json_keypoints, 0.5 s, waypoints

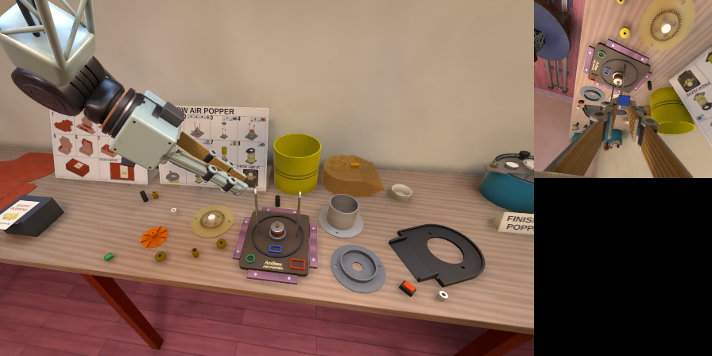R 609 493 203, 22 -65 -73, 95 32 1, 22. Base. Camera 202 349 545, 77 13 -62, 14 -99 -3
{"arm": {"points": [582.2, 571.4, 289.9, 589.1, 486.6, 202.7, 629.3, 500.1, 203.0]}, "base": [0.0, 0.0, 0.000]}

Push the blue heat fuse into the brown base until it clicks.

{"arm": {"points": [492.1, 492.9, 296.1, 559.5, 412.4, 237.2, 573.7, 426.8, 237.2]}}
